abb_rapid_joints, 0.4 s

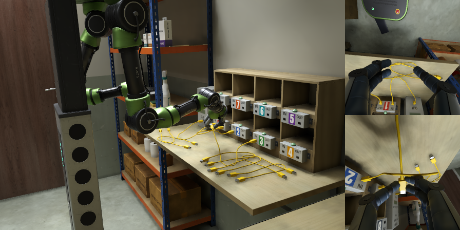R joints -11 -1 103 15 -52 -147, 539 -30 978, 10 61 -79, -98 19 2, 10, tips 0 -14 144, 12 14 146, -12 13 146. L joints -27 -35 135 -43 -104 -66, 284 218 977, 27 0 -96, 0 100 0, 46, tips 0 32 145, 12 -32 146, -12 -31 146. Torso joints 755. Base. Camera -244 -1295 1402, 40 89 -23, 91 -42 -5
T_ROB_R: MoveAbsJ [-10.6,-1.3,103.2,15.3,-51.7,-147.5], vmax, fine, tool0;
T_ROB_R: g_MoveTo 9.8;
T_ROB_R: Set_thumb [0.0,-13.6,144.1];
T_ROB_R: Set_index [11.5,13.5,146.0];
T_ROB_R: Set_middle [-11.5,13.0,146.3];
T_ROB_L: MoveAbsJ [-27.4,-34.8,135.3,-43.4,-104.3,-66.4], vmax, fine, tool0;
T_ROB_L: g_MoveTo 46.3;
T_ROB_L: Set_thumb [0.0,32.1,145.0];
T_ROB_L: Set_index [11.5,-31.6,146.1];
T_ROB_L: Set_middle [-11.5,-31.1,146.3];
Set_torso [754.6];
Set_base [0.0,0.0,0.0];

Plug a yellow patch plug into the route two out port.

T_ROB_R: MoveAbsJ [-10.4,-1.1,103.6,15.4,-52.6,-147.6], vmax, fine, tool0;
T_ROB_R: g_MoveTo 0.0;
T_ROB_R: Set_thumb [0.0,7.6,134.1];
T_ROB_R: Set_index [11.5,-2.8,138.8];
T_ROB_R: Set_middle [-11.5,-4.3,138.3];
T_ROB_L: MoveAbsJ [-27.5,-34.8,135.4,-43.4,-104.3,-66.3], vmax, fine, tool0;
T_ROB_L: g_MoveTo 46.5;
T_ROB_L: Set_thumb [0.0,32.7,145.1];
T_ROB_L: Set_middle [-11.5,-31.4,146.3];
Set_base [0.1,0.0,0.0];
